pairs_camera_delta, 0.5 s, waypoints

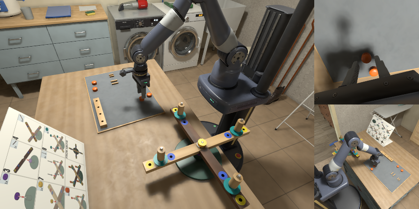R -83 -58 929, -2 74 67, -48 -60 64, 41. Base. Camera 636, 2 -74 -67

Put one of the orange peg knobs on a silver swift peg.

position x=+0 y=+21 z=+17 rotation rx=+0.0 ry=-0.1 rz=-0.1 | base forward=+0 left=+0 turn_left=+0.0
